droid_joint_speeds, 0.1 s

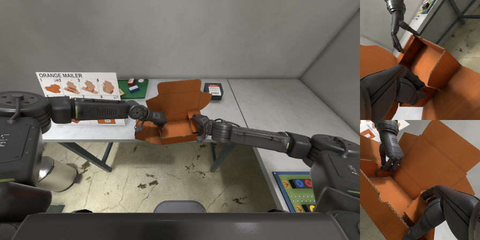R joints 57 49 -87 120 12 -53 72, 491 -85 930, 23 15 -96, 90 35 27, 81, tips 13 -12 103, 17 90 104, 4 90 105, -11 90 102, -23 88 86. L joints 89 40 -121 95 102 -20 -42, 524 105 899, 23 3 -97, -15 99 -1, 0, tips 12 -32 104, 20 -41 105, 5 -41 104, -8 -36 47, -18 -35 43. Torso joints 785. Base. Head 0 52. Camera 125 -1 1449, 62 0 -78, 0 -100 0

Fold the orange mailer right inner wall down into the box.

[0.22, -0.10, -0.10, -0.12, 0.51, -0.07, -0.30, 0.00, 0.000, 0.000, 0.010, 0.000, 0.000, 0.000, 0.000, 0.000, 0.000, 0.000, 0.000, 0.000, 0.000, 0.000, 0.000, 0.00, 0.00, 0.00, 0.00, 0.01, 0.00, -0.01, 1.00, 0.000, 0.000, 0.000, 0.000, 0.000, 0.000, 0.000, 0.000, 0.000, 0.000, 0.000, 0.000, 0.000, 0.000, 0.000, 0.000, 0.000, 0.000, 0.00, 0.00, 0.00]
